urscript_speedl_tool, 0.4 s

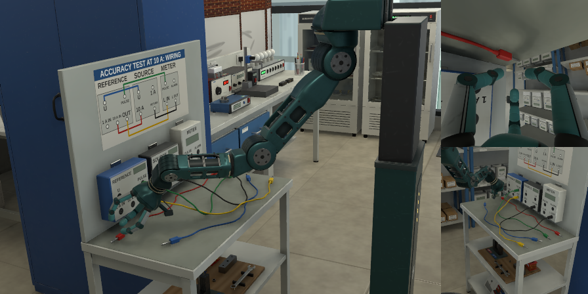R -335 674 1420, -74 64 -21, -7 -38 -92, 44, tips 0 -31 152, 26 15 152, -26 15 152. Base. Camera 1535, -1 30 95, 100 5 0

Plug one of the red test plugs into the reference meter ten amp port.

speedl(in_tool([-0.007, -0.036, 0.063, 0.10, -0.06, 0.10]), a=5)
rq_move(176)
set_thumb([0.000, -0.003, 0.000])
set_index([0.002, 0.002, 0.000])
set_middle([-0.002, 0.003, 0.000])
set_base([0.000, 0.000, 0.000])
